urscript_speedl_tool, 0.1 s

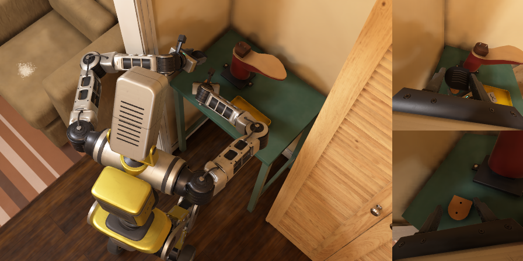R 38 1617 1041, 7 71 70, 100 -1 -10, 73. L -5 1401 1036, 53 59 61, 75 0 -66, 56. Base. Camera 2399, -1 89 45, 100 1 0

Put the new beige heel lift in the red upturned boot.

speedl(in_tool([-0.004, 0.010, -0.007, 0.70, -0.02, -0.69]), a=5) # right
rq_move(87) # right
speedl(in_tool([0.000, 0.000, 0.000, 0.00, 0.00, 0.00]), a=5) # left
rq_move(148) # left
set_base([0.000, 0.000, 0.00])
